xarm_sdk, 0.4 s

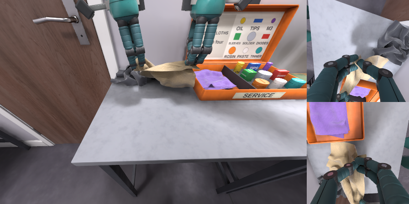R 473 -104 125, 1 0 -100, -100 0 -1, 0, tips 0 -7 144, 12 1 141, -12 3 142. L 471 45 121, 0 -13 -99, 97 26 -3, 0, tips 0 7 144, 12 -7 145, -12 -6 143. Base. Head 0 42. Camera 192 0 227, 74 0 -67, 0 -100 0
right.set_servo_cartesian([472.7, -103.5, 124.6, -179.5, 0.0, -90.2])
right.set_gripper_position(0)
right.move_thumb(0.0, -6.8, 144.0)
right.move_index(11.5, 1.2, 140.5)
right.move_middle(-11.5, 3.4, 142.3)
left.set_servo_cartesian([470.5, 45.4, 121.4, -178.1, 7.2, 105.2])
left.set_gripper_position(0)
left.move_thumb(0.0, 6.7, 143.8)
left.move_index(11.5, -6.8, 144.6)
left.move_middle(-11.5, -5.5, 143.4)
base.move(0.0, 0.0, 0.0)
head.move(0.0, 42.0)

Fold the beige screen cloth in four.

right.set_servo_cartesian([430.3, -101.2, 164.9, -179.8, 0.0, -90.2])
right.move_thumb(0.0, -1.9, 141.9)
right.move_index(11.5, -2.5, 139.1)
right.move_middle(-11.5, -2.3, 138.4)
left.set_servo_cartesian([430.3, 62.0, 161.9, -178.5, 3.6, 108.6])
left.move_thumb(0.0, 1.6, 141.9)
left.move_index(11.5, -1.4, 142.7)
left.move_middle(-11.5, 2.2, 139.0)
base.move(0.0, -0.1, 0.0)
head.move(-0.1, 42.1)
